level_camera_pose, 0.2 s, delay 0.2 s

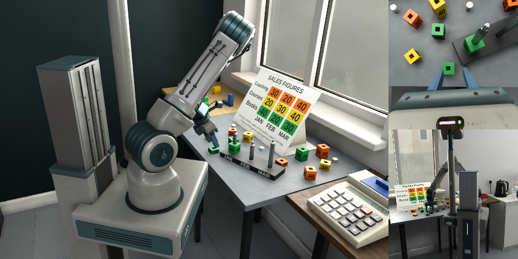R 78 594 1122, 37 91 20, 46 0 -89, 46. Base. Camera 1414, 0 43 90, 100 0 0
R520649531537591520546500411046 B500500500

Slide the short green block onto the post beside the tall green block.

R518652533537591517542500409046
